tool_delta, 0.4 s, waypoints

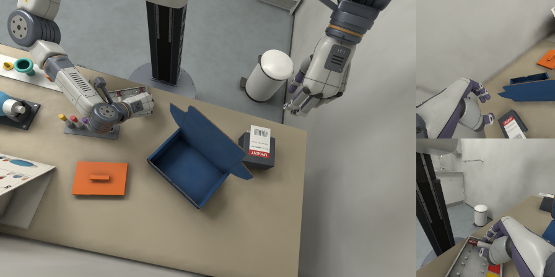R -104 791 417, -3 81 58, 95 -15 27, 3, tips 15 34 124, 16 59 125, 6 45 63, -10 43 56, -22 41 51. L 256 398 238, 0 100 0, 21 0 98, 30, tips 15 -24 124, 24 -69 125, 7 -70 125, -10 -40 66, -21 -39 60. Camera 1612, 17 93 32, 98 -18 0

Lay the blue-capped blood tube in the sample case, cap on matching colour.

R500500500500500500505t500497500i500503500m500500500r500500500l500500500 Lt500500499i500501500m500500500r500500500l500500499
